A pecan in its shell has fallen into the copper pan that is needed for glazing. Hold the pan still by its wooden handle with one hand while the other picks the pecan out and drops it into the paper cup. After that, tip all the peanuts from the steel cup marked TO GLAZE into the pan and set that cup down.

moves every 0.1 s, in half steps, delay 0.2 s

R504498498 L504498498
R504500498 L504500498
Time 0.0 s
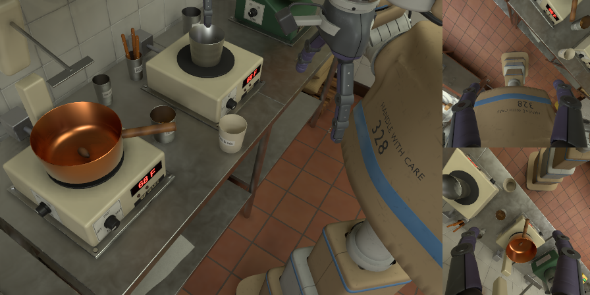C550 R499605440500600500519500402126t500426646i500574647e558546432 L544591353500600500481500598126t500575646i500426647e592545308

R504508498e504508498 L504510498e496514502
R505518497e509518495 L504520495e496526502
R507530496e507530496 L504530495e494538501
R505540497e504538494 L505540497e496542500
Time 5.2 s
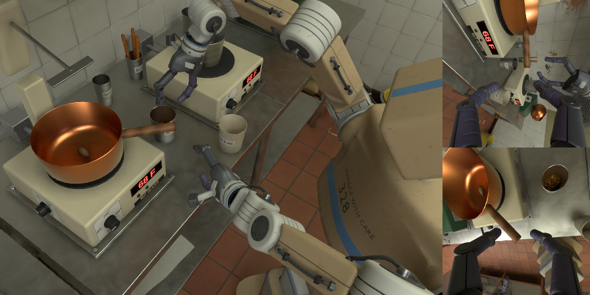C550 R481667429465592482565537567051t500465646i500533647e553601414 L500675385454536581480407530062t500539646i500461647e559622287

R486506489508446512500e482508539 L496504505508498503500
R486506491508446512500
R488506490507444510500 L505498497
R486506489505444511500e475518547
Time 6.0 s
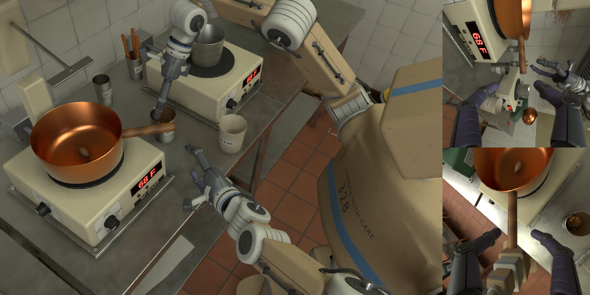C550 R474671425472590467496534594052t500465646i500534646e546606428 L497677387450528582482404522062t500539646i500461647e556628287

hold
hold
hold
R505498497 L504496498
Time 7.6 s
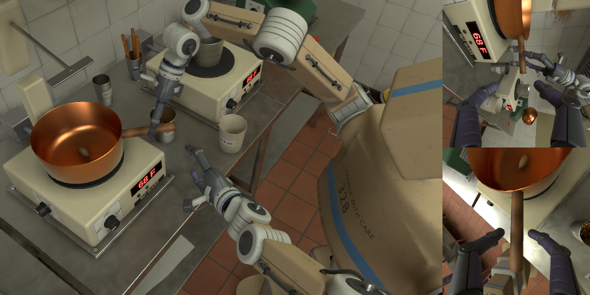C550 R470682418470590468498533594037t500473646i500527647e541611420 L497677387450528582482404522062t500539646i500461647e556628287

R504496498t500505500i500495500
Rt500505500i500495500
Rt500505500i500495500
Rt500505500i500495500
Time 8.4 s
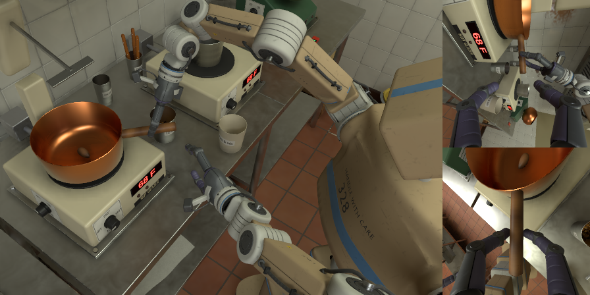C550 R470682418470590468498533594020t500482647i500519647e541611420 L497677387450528582482404522062t500539646i500461647e556628287

R504494498t500517492i500475488
R504490494500502500500i500474488
R506490472500512500500
R512492453500520500500t500516493
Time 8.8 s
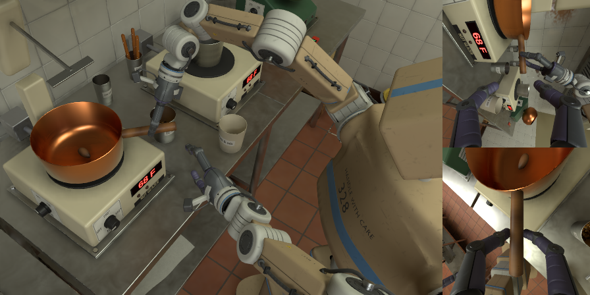C550 R470682418470590468499533594017t500484645i500518646e542611419 L497677387450528582482404522062t500539646i500461647e556628287

R531494459501516502500 L504496495
R547494474500510500500
R537494467500514500500
R517500455500518500500e522498455
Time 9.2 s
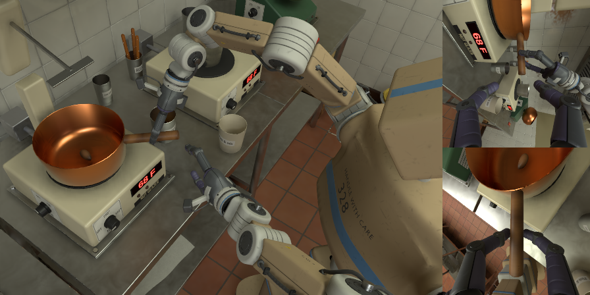C550 R475682410466590471509533594017t500484645i500518646e548608407 L497677387450528582482404522062t500539646i500461647e556628287

R505500466500514500500
R503498485
R503498496
hold
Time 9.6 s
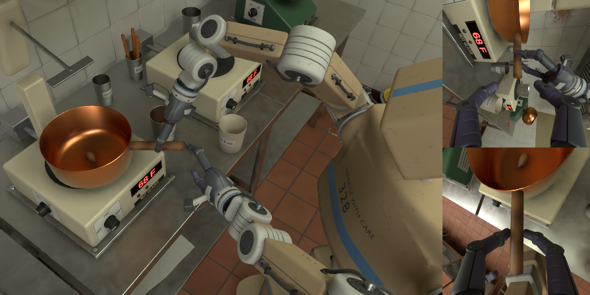C550 R477682404463590475518533593017t500484645i500518646e552607400 L498677387450528582483404522062t500539646i500461647e556628287

hold
R502500499t500512495i500480492
Rt500504499i500493498
Rt500499500i500501500
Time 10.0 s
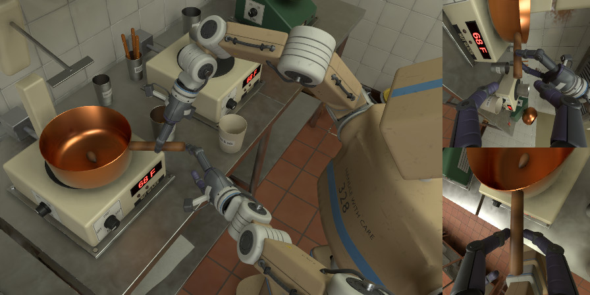C550 R477682404463590475518533593017t500484645i500518646e552607400 L498677387450528582482404522062t500539646i500461647e556628287

Rt500497500i500503500
R504498498t500496500i500505500
Rt500487500i500513500
Ri500511500
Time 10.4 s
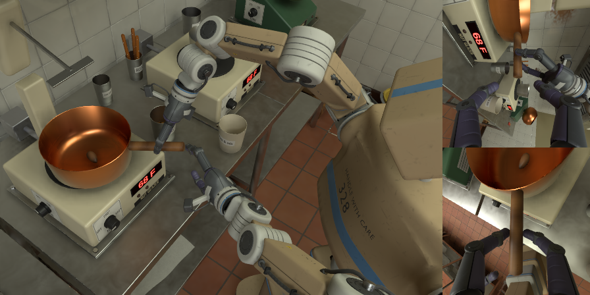C550 R476682404464590475518533593024t500480646i500520646e552607400 L497677387450528582482404522062t500539646i500461647e556628287

Rt500492500i500507500
hold
hold
hold
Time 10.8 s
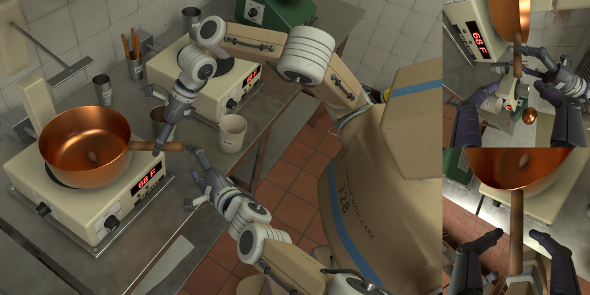C550 R477682404464590475518533593045t500469646i500530646e552607400 L498677387450528582482404522062t500539646i500461647e556628287

hold
hold
hold
R502490499502500499500
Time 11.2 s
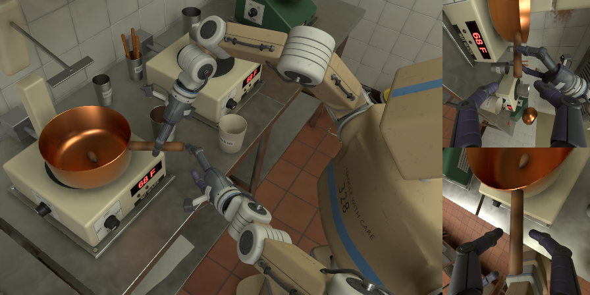C550 R476682404464590475518533593045t500469646i500530646e552607400 L498677387450528582482404522062t500539646i500461647e556628287

R491456505505502502500
R476426510510504506500
R446440512519508511500
R415476514525512514500
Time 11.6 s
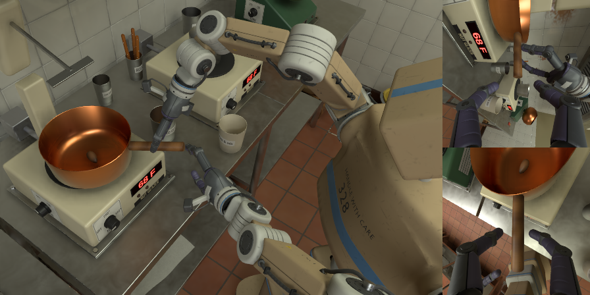C550 R474675405462590478519530593045t500469646i500530646e553606402 L498677387450528582482404522062t500539646i500461647e556628287

R399506509529512517500
R398520507530512518500
R401526504528514519500
R408528500527512518500
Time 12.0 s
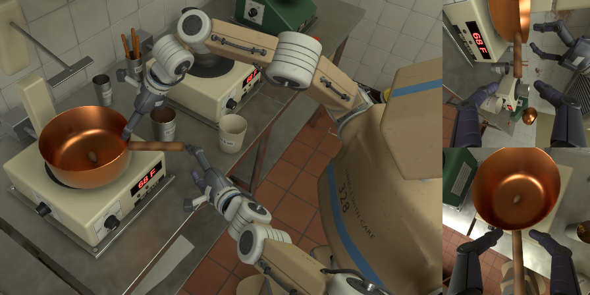C550 R453674409452588500524513596045t500469646i500530646e544614401 L497677387450528582482404522062t500539646i500461647e556628287

R445520499518508513500
R483508498
hold
hold
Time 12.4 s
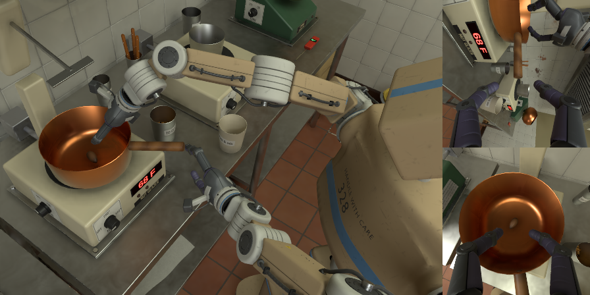C550 R440678409445583514530503595045t500469646i500530646e537624400 L497677387450528582482404522062t500539646i500461647e556628287

R504498500 L477504530t500495500i500505500e485534523
L451510559501498502500e475564551
L448516569t500495500i500505500e477572561
L461516560t500495500i500505500e486564557
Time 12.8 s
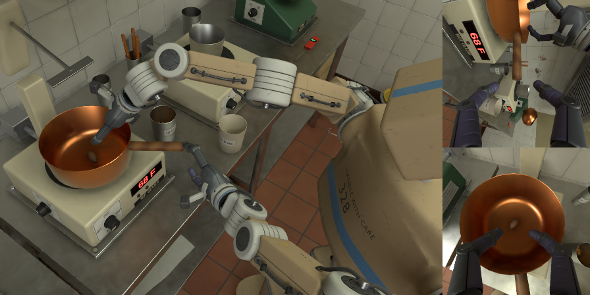C550 R440678409445582514530504595045t500469646i500530646e537624400 L492678393450528582483404522055t500536646i500464647e554634292

L483508536t500495500i500505500
R505502497 Lt500495500i500505500
R496530493 Lt500495500i500505500
R486564491500502500500 Lt500495500i500505500
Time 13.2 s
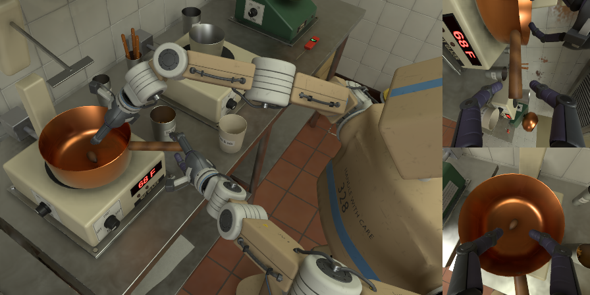C550 R440678409445582514530504595045t500469646i500530646e537624400 L487681402450527582483404522044t500530646i500469647e552642300

R479576495499502503500 Lt500495500i500506500
R477572498499502503500 Lt500495500i500506500
R476558501 Lt500495500i500506500
R476548506e464562539 Lt500495500i500506500
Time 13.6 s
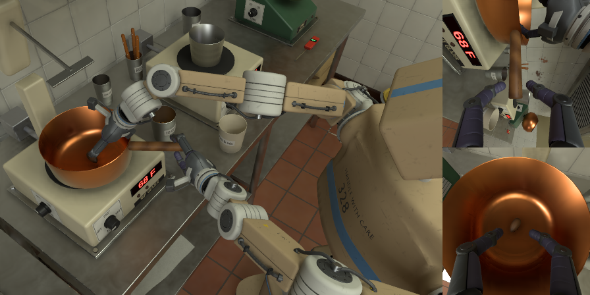C550 R435693408445582514531504595045t500469646i500530646e533633399 L486681402450527582483404522032t500524646i500475647e552642300

R479536506e466560542 Lt500495500i500506500
R487528505e475548540 Lt500495500i500506500
R496512502 Lt500495500i500501500
Lt500498499i500504498
